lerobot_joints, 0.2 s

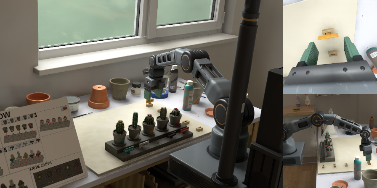R joints 16 63 49 2 62 -17, 674 -174 75, 10 0 -100, 1 -100 0, 65. Torso joints 434. Base. Camera -789 1238 846, 69 -63 -35, -65 -75 7
{"j1.pos": 16.2, "j2.pos": 63.2, "j3.pos": 49.2, "j4.pos": 1.6, "j5.pos": 62.2, "j6.pos": -17.4, "grip.pos": 69, "t1.pos": 433.8, "forward.pos": 0.0, "left.pos": 0.0, "turn_left.pos": 0.0}

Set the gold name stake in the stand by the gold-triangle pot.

{"j1.pos": 16.0, "j2.pos": 63.6, "j3.pos": 49.0, "j4.pos": 1.6, "j5.pos": 61.9, "j6.pos": -17.2, "grip.pos": 69, "t1.pos": 433.8, "forward.pos": 0.0, "left.pos": 0.0, "turn_left.pos": 0.0}
